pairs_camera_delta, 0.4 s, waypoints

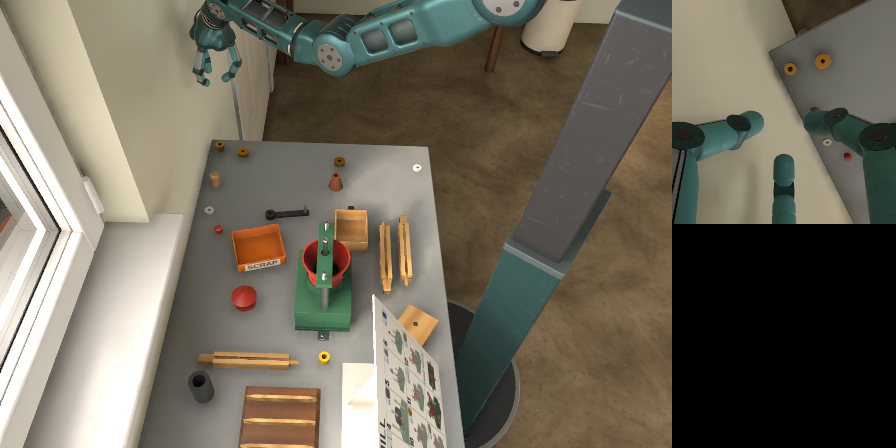R -289 -352 1296, -16 62 77, 54 71 -46, 38, tips 0 -27 152, 23 14 153, -24 14 152. Base. Camera 1042, 3 -63 -78

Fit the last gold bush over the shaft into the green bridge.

position x=-3 y=+62 z=+75 rotation rx=+0.0 ry=+0.0 rz=+0.2 grip=+1 thumb thumb_x=+0 thumb_y=+0 thumb_z=+0 index index_x=+0 index_y=+0 index_z=+0 middle middle_x=-1 middle_y=+0 middle_z=+0 | base forward=+0 left=+0 turn_left=+0.0
